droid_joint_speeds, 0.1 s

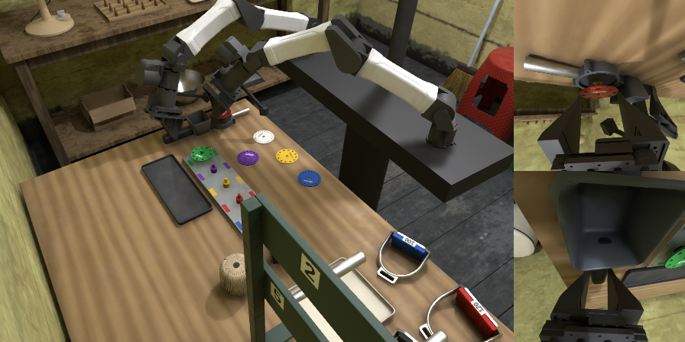R joints 7 69 45 41 81 10, 633 -199 20, 41 21 -89, -2 98 22, 30. L joints 51 66 48 23 91 -1, 467 -199 53, 44 -52 -73, 78 62 3, 64. Camera 901 828 823, -35 -64 -68, -87 50 -3

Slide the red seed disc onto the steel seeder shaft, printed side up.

[0.00, 0.00, 0.00, 0.00, 0.00, 0.00, 0.61, 0.00, 0.03, -0.01, -0.08, 0.00, 0.00, 0.28]
